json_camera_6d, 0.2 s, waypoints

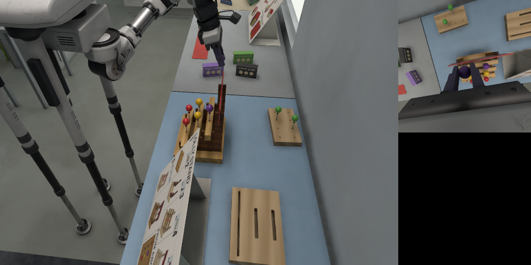R 75 -245 931, 33 67 66, -10 72 -69, 25. Base. Camera 856, -1 -70 -71
{"arm": {"position": [0.075, -0.245, 0.931], "rotation": [0.939, -0.160, -0.303, -0.098, 0.722, -0.685], "gripper": 0.025}, "base": [0.000, 0.000, 0.000]}

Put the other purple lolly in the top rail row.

{"arm": {"position": [0.053, -0.207, 0.964], "rotation": [0.942, -0.152, -0.299, -0.102, 0.719, -0.687], "gripper": 0.000}, "base": [0.000, 0.000, 0.000]}
